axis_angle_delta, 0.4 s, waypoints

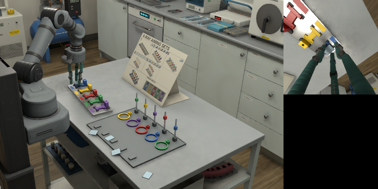R 427 409 50, -2 11 -99, -99 11 4, 37. Base. Camera -405 -1285 951, 54 70 -47, 80 -60 2

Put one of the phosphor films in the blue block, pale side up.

position: 0.1 -0.1 -0.1; rotation: 0.75 -0.64 0.15 0.3; gripper: 3.4
base: 0.0 0.0 0.0
